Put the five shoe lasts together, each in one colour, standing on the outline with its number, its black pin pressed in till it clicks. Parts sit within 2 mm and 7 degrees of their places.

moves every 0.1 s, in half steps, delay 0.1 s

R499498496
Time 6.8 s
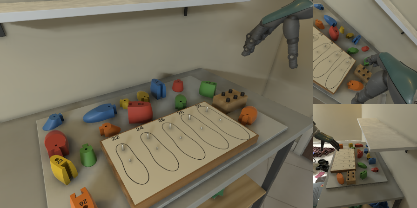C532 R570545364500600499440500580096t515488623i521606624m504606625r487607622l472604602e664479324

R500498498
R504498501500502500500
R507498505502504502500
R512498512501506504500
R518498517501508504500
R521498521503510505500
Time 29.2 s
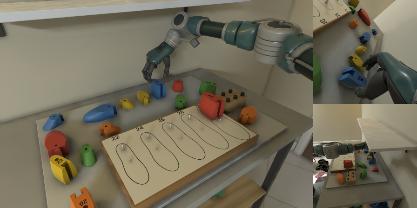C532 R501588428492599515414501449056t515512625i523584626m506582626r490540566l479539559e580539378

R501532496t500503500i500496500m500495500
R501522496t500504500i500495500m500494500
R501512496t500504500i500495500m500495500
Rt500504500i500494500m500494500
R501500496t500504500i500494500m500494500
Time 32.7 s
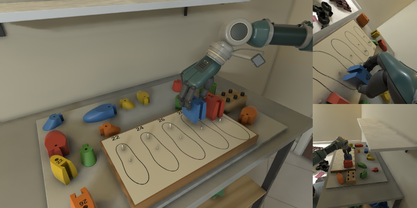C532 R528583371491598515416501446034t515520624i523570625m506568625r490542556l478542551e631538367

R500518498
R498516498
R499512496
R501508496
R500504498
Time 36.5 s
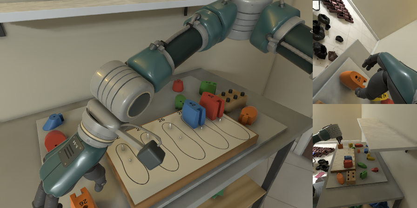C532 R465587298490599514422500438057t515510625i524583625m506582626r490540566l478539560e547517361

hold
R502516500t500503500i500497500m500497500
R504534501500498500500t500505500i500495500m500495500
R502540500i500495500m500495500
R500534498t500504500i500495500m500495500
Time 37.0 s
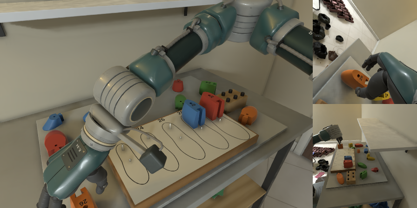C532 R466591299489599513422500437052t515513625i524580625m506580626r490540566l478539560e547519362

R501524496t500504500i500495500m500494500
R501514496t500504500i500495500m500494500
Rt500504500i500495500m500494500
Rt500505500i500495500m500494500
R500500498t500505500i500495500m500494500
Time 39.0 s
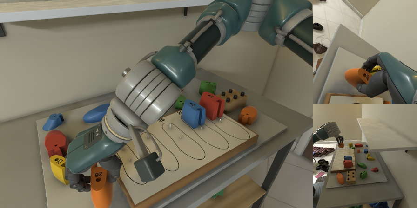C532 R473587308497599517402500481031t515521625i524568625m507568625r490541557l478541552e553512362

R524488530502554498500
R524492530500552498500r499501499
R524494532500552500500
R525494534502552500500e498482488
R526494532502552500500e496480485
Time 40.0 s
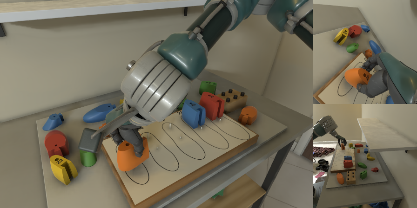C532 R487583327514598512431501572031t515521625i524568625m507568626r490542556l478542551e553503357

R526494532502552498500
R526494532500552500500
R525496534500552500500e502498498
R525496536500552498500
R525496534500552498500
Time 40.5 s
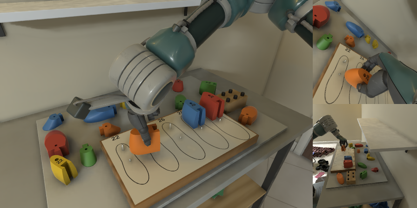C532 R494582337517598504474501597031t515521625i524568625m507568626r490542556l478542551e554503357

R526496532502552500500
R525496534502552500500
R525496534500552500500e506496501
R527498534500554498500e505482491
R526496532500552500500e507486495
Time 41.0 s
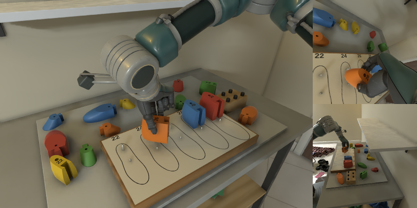C532 R501581346517598496523500597031t515521625i524568625m507568626r490542556l478542551e556503358

R526496532500552500500e511500506
R527498534500552500500
R527498534500552500500
R526498532500548500500
R522500527500544498500
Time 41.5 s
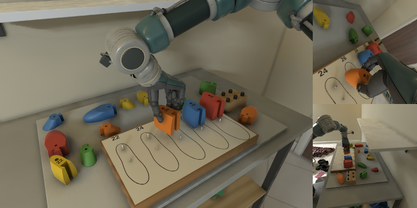C532 R508581356513598488567501574031t515521625i524568625m507568626r490542556l478542551e559502359

R517504521502534498500
R510508512502522498500
R506506503500510500500
hold
R500498498
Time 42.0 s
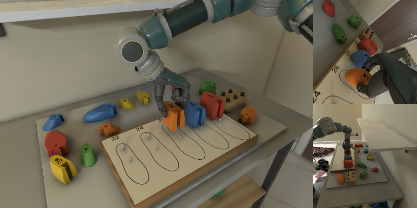C532 R512582361510598485584500554031t515521625i524568625m507568626r490542556l478542551e561505362

hold
R500500498
R502504500500498502500
R504510503
R504512503
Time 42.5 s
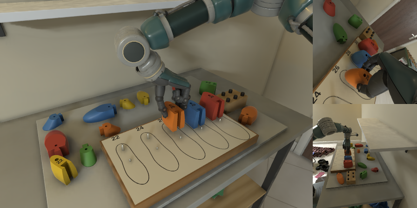C532 R512583361509598485584501555031t515521625i524568625m507568626r490542556l478542551e562505362

R500514498
R499516496500500502500
R499518496
R500516498e494504501
R500514498
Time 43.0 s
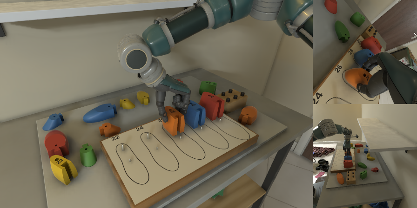C532 R512587361508598484584502554031t515521625i524568625m507568625r490542556l478542551e562507363

R500508498
R500506498
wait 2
Rt501515497i499493499m499493498
Rt500499500i500499500m500499500
R500498498i500501500m500501500
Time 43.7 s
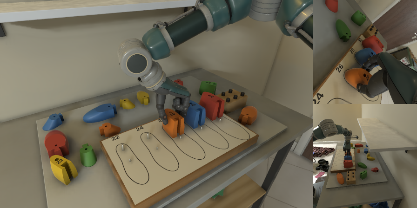C532 R512589362508598484584502555032t515521625i524568625m507568626r490542556l478542551e561508363

Rt500499500i500502500m500502500
R499496496t500499500i500502500m500502500
R501492496t500498500i500503500m500503500
R500474498t500494500i500508500m500509500r500500503l500499503
R504456503500498500500t500493500i500510500m500511500r500499504
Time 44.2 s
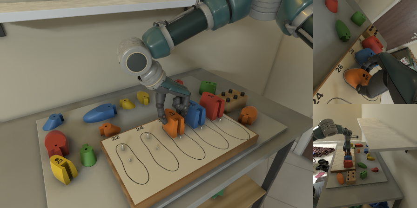C532 R513588362509598484584501555039t515517625i524572626m506572626r490542556l478542551e561507363

R508448511500496500500i500508500r501497504l501498506
R517452525500494500500t500498500r500499505l500499503
R530470545500490500500r500500504l500500503
R541490563500486498500r500501503l500500502
R553502580500484498500r500500502e558504516
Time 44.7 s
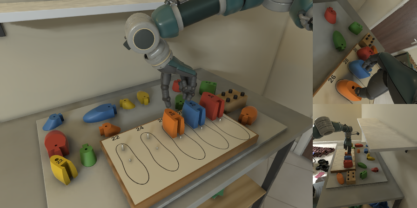C532 R517577369509598485580502560055t515511625i524581626m507582626r490541563l478540557e569503364

R558504591502480500500r500500502l501500501
R561506596502478500500l501500501
R563512596502478498500r500500501
R563514596502480498500l500499501e565520513
R561514596502478500500e566530516
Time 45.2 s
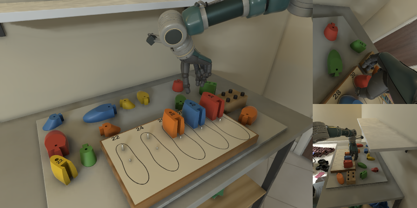C532 R534580395513598487567501574055t515512625i524581626m507582626r490541566l479540559e587507369

R561514596504478501500e568544518
R561518596504480501500e566556518
R558518589502480500500e558562516
R551516578502482498500e549552511
R538518556502488500500
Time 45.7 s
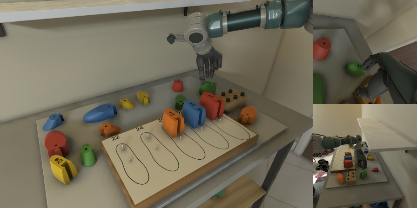C532 R550584421515598490552501585055t515512625i524581626m507582626r490540566l478539559e605518372

R521520533502492500500
R508512515e508520503
R502502502
hold
hold
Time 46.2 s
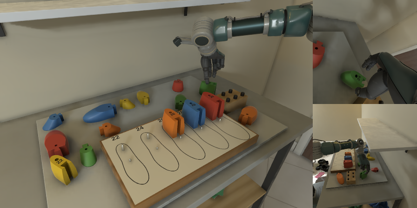C532 R554588428516598491548500588055t515512625i524581626m507582626r490540566l478539559e609524373

R499516496502500500500t500502500i500497500m500496500
R496534497t500504500i500495500m500494500
R498540498t500505500i500495500m500494500e499530508
R500534498t500504500i500494500m500494500e499530508
R501524496t500504500i500494500m500494500
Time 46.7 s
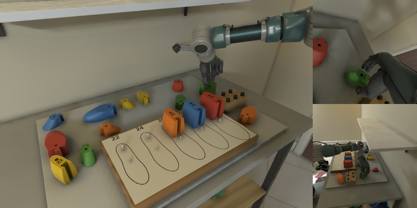C532 R554594428516598492548500588045t515516625i524576626m506575626r490540566l478539559e609527374

R499512496t500505500i500494500m500494500
R499504496t500505500i500494500m500494500
Rt500505500i500494500m500494500
R500500498t500506500i500494500m500494500
Rt500507498i500497499m500497498
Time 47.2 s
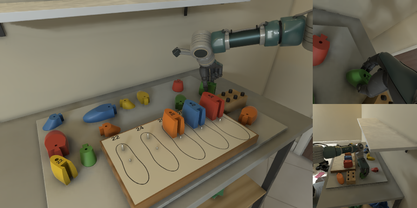C532 R554597427515598492548500588032t515520625i524567626m506567626r490540566l478539559e609530375

Rt501518496i499494498m499493497r500500498l501501498
Rt503528492i498489496m499489495r500500497
Rt503529491i498487496m499487495r500500497l501500497
Rt503529491i498486496m500486494r500500497l500500498
R499496496r500500497l500500498
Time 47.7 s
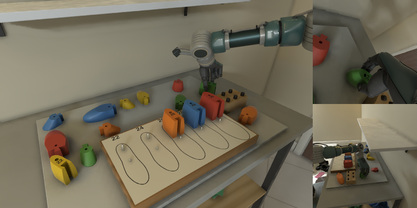C532 R554597427515598492548500588029t515523624i524567625m506566625r490540563l479540557e609530375

R494484489500502500500r500500497l500500498
R483468479500504500500r500500497l501501498
R461458460500506502500
R442458439500510502500r500501497l500501498
R430458425498514502500e443474502
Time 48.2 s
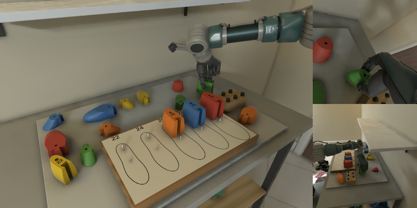C532 R548591422514599491551500586029t515523624i523567625m507566625r490540559l479541554e607528375

R425458420498514502500e436470499
R423458418498514502500r499501499l500501498e434474497
R423458418497516504500e428468492
R423458418495516503500e422450481
R423460416496514501500r500501499e419444472
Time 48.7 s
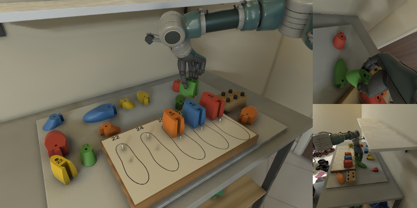C532 R528580401511599488562503578029t515523624i523567625m507566625r490542557l478542551e590520374

R426462411498514502500e422452468
R431466407498516502500e426456465
R437470404497516504500e433458462
R442476399497516504500e437460459
R448490396497516504500e437470459
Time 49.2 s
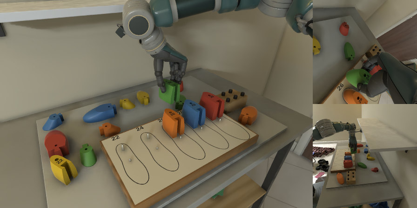C532 R509572376507599485573506568029t515523624i523567625m507566625r490543556l478542551e569506365

R452506396500518500500e434474452
R457530407503518494500e426492455
R462546424503516490500e424516467
R473550448501512492500e440528481
R484542467501508494500
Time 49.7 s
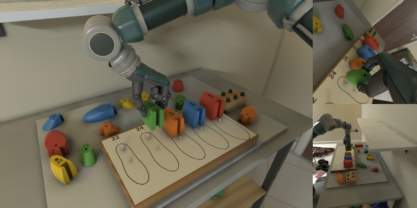C532 R497578353509599485583501556029t515523624i523567625m507566625r490543556l478542551e550502354

R494522485
R499506494
hold
hold
R500504500502498500500
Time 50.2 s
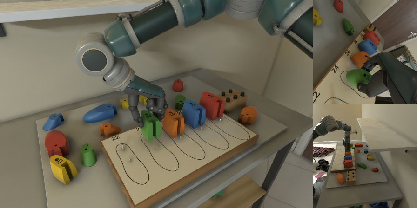C532 R496583350510598485584500554029t515523624i523567625m507566625r490543556l478542551e545505352

R502510500504498503500
R502514498
R500514498502500500500
R500516498
R500518498
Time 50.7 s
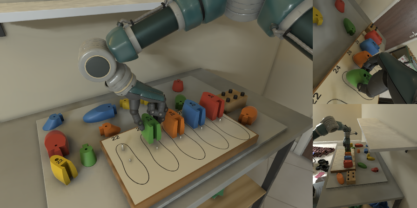C532 R496586351509599487584499555029t515523624i523567625m507566625r490543556l478542551e545506353

R500516498
R498514498
R498510498
R500506498
hold
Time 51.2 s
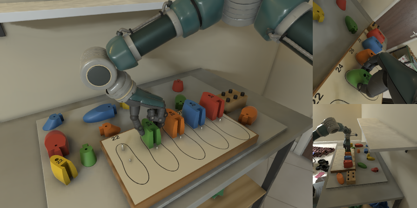C532 R496590351509599487584499555029t515523624i523567625m507566625r490543556l478542551e544508354

R500500498
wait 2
Rt502515497i499493498m499493498
R500498498t500499500i500499500m500499500
Ri500501500m500501500
Rt500499500i500502500m500502500
R499496496t500499500i500502500m500502500
R498492498t500498500i500503500m500503500
R498478500500494500500t500494500i500508500m500509500r500500503l500499503
R498466502500484500500t500492500i500511500m500511500r500499504
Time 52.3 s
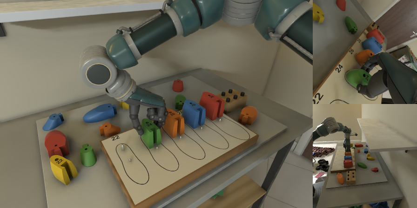C532 R496589351509599487583499555037t515519625i524571626m507570626r490543556l478542551e544508353

R493464503502472502500t500494500r500498507l501498506
R487470504502462502500t500498500l500499503e509478491
R483478504502454502500r500500503e507480491
R482484501500450502500r500500502l500500502e509484495
R480490497500448502500r500500502
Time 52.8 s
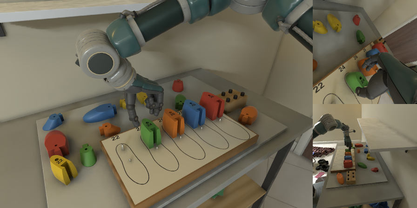C532 R493581353511599491561500579053t514513625i524580626m507580626r490541563l478540556e547502352

R477494493499448504500r500500502
R473496488499448504500l501500501
R472498486499448504500l501500501
R472500482499448504500
R471502478500448502500l500499501
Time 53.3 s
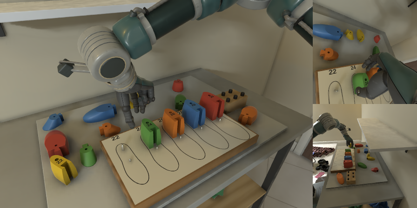C532 R486580351512599495516503599053t514513625i524580626m507580626r490541566l479540559e549500352

R471502478498448502500e507520519
R471504480498448502500e511524524
R472504482497448504500e512516518
R471502480497448504500
R470500482498448502500
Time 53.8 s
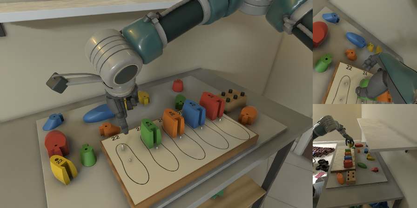C532 R478581346511599499467505594053t514513625i524581626m507580626r490541566l478539559e552504356

R472502482498448502500
R472504484496448501500
R472504484496448499500e510516516
R472502484498450500500e508514513
R472502482498448502500e506520515
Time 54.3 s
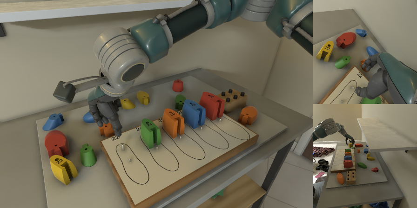C532 R470582342511599501427507568053t514513625i524581626m507580626r490541566l478539559e555507360

R473504480496448499500e506526517
R473504480496448499500e500528514
R470504482496448499500e496530512
R470504482498448500500e492532511
R471504480498448500500e489534508
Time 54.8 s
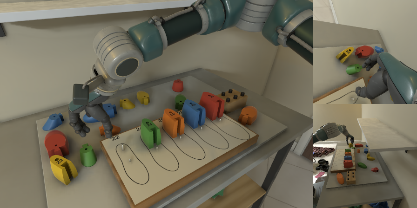C532 R462583338510599503404509525053t514513625i524581626m507580626r490541566l478539559e556513364

R473504480496448497500
R473504480498448498500
R472504482498448498500
R473504480498448498500
R473506480498448498500
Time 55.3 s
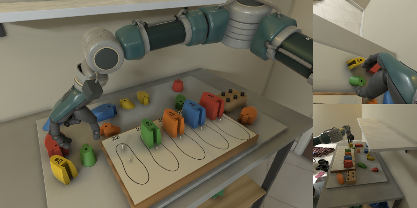C532 R454584333510599506403511477053t514513625i524581626m507580626r490541566l478539559e551523365

R473506480498448498500e460538484
R473504480500446498500
R473502480500446498500
R475506480501448496500
R474508482501450496500
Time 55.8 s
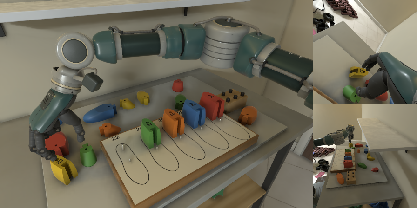C532 R446585329509599509426512434053t514513625i524581626m507580626r490541566l478539559e539534360

R476508482500454498500
R482512485500464500500
R489514490500476500500
R495510495500488500500
hold
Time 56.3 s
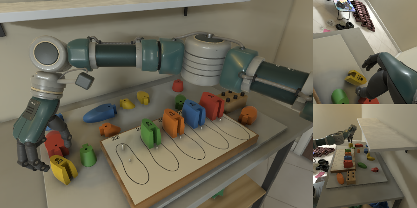C532 R441588326507599511452513414053t514513625i524581626m507580626r490541566l478539559e528540351

hold
R502498498
R502502498t501503500i500497500m500496500
R502516500502502498500t501505500i500495500m500494500e500498498
R504532503504504499500i500495500m500494500e502510502
R502538502t500505500i500494500m500494500e504516503
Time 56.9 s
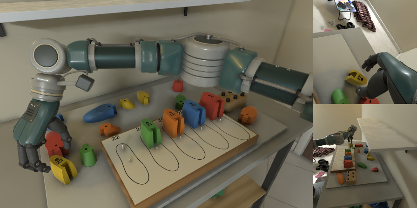C532 R441590326507599512452514414047t515515625i524578626m507577626r490541566l478539559e527541350

R502536500t500505500i500494500m500494500
R500524498t500505500i500494500m500494500
R501514496t500505500i500494500m500494500
Rt500505500i500494500m500494500
Rt500502500i500494500m500494500
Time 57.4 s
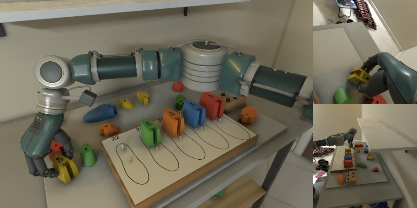C532 R441597326508599513451515414031t515522625i524569626m507568626r490541566l478539559e528544351

Rt500507498i500497499m500497498
Rt501519495i499494497m499494496r500500498l501501498
Rt502529491i498490496m499490495r500500497
Rt503529491i498487496m499487495r500500497l501500497
Rt503527491r500500497l500500498
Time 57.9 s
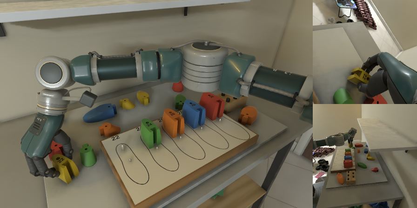C532 R441598326508599513451515414027t515525624i523567625m506566625r490541564l479540558e528544351

Rr500500497l500500498
Rr500500497l500500498
Rr500500497l501501498
R502500498
Ri499486496r500501497l500501498
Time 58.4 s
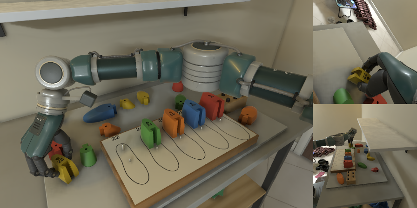C532 R441597326507599513451515414026t515525624i523567625m506566625r490541559l479540554e528544351

R502502498
hold
Ri498486496r499501499l500501499
hold
R506492499500502500500
R514476502500504500500
R533462507500512500500
